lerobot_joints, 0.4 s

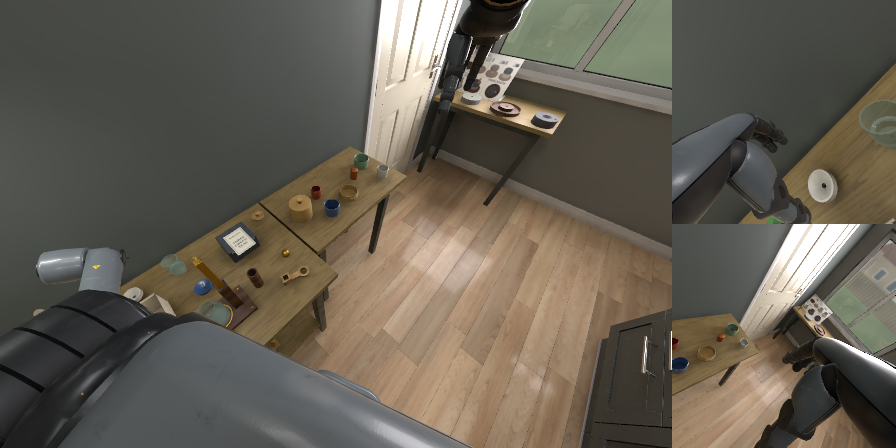R joints 103 45 -63 76 -105 89 -128, 606 4 1407, 0 0 -100, 100 0 0, 96, tips 17 -13 122, 29 106 123, 6 107 125, -18 107 121. L joints -25 29 45 82 16 -53 18, 146 790 931, -17 9 -98, -43 -91 -1, 83, tips 17 3 124, 28 -96 125, 6 -96 125, -13 -40 67. Torso joints 829. Base. Head 22 51. Camera 120 29 1578, 58 23 -78, 37 -93 0
{"right_j1.pos": 103.3, "right_j2.pos": 45.5, "right_j3.pos": -62.8, "right_j4.pos": 76.2, "right_j5.pos": -104.6, "right_j6.pos": 89.0, "right_j7.pos": -128.0, "right_grip.pos": 100, "right_thumb_x.pos": 16.8, "right_thumb_y.pos": -12.7, "right_thumb_z.pos": 121.9, "right_index_x.pos": 29.1, "right_index_y.pos": 105.9, "right_index_z.pos": 123.5, "right_middle_x.pos": 5.6, "right_middle_y.pos": 107.0, "right_middle_z.pos": 124.6, "right_ring_x.pos": -18.0, "right_ring_y.pos": 106.8, "right_ring_z.pos": 121.1, "left_j1.pos": -24.9, "left_j2.pos": 28.7, "left_j3.pos": 45.4, "left_j4.pos": 82.2, "left_j5.pos": 15.9, "left_j6.pos": -53.4, "left_j7.pos": 18.5, "left_grip.pos": 86, "left_thumb_x.pos": 16.9, "left_thumb_y.pos": 3.2, "left_thumb_z.pos": 123.6, "left_index_x.pos": 28.1, "left_index_y.pos": -95.9, "left_index_z.pos": 125.0, "left_middle_x.pos": 5.6, "left_middle_y.pos": -96.2, "left_middle_z.pos": 124.7, "left_ring_x.pos": -13.1, "left_ring_y.pos": -40.0, "left_ring_z.pos": 66.6, "t1.pos": 828.9, "forward.pos": 0.0, "left.pos": 0.0, "turn_left.pos": 0.0, "pan.pos": 21.8, "tilt.pos": 51.2}

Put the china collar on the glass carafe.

{"right_j1.pos": 103.4, "right_j2.pos": 45.5, "right_j3.pos": -62.8, "right_j4.pos": 76.1, "right_j5.pos": -104.6, "right_j6.pos": 89.1, "right_j7.pos": -128.0, "right_grip.pos": 100, "right_thumb_x.pos": 16.8, "right_thumb_y.pos": -12.7, "right_thumb_z.pos": 121.9, "right_index_x.pos": 29.1, "right_index_y.pos": 105.9, "right_index_z.pos": 123.5, "right_middle_x.pos": 5.6, "right_middle_y.pos": 107.0, "right_middle_z.pos": 124.6, "right_ring_x.pos": -18.0, "right_ring_y.pos": 106.8, "right_ring_z.pos": 121.1, "left_j1.pos": -16.5, "left_j2.pos": 28.6, "left_j3.pos": 43.1, "left_j4.pos": 65.9, "left_j5.pos": 3.6, "left_j6.pos": -46.0, "left_j7.pos": 27.2, "left_grip.pos": 86, "left_thumb_x.pos": 17.0, "left_thumb_y.pos": 2.5, "left_thumb_z.pos": 123.6, "left_index_x.pos": 28.1, "left_index_y.pos": -96.0, "left_index_z.pos": 125.0, "left_middle_x.pos": 5.6, "left_middle_y.pos": -96.4, "left_middle_z.pos": 124.7, "left_ring_x.pos": -13.3, "left_ring_y.pos": -40.3, "left_ring_z.pos": 65.8, "t1.pos": 828.9, "forward.pos": 0.0, "left.pos": 0.0, "turn_left.pos": 0.0, "pan.pos": 21.8, "tilt.pos": 51.2}
